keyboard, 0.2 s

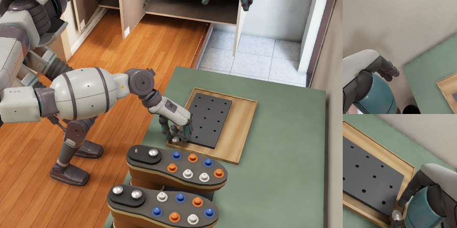R 16 1015 961, 1 100 0, 94 -1 -34, 18, tips 21 31 154, 23 85 155, 9 55 93. L 187 706 1304, 0 100 0, -97 0 26, 119, tips 22 14 152, 30 -130 154, 6 -130 154. Base. Camera 1052, 0 69 73, 100 0 0

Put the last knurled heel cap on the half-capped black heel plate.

R> d4 f1 s1
